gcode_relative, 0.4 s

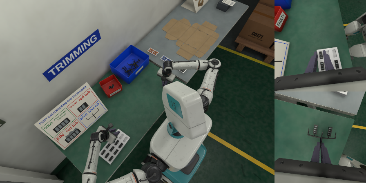R 369 -367 841, 0 0 -100, -100 -8 0, 6. L 406 166 876, 3 -47 -88, -100 -6 0, 23. Base. Camera 22 319 2141, 33 -34 -88, -77 -63 -4

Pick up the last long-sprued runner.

T1 G91 G1 X6.3 Y74.5 Z6.3 A0.2 B-0.2 C27.1 S0.5
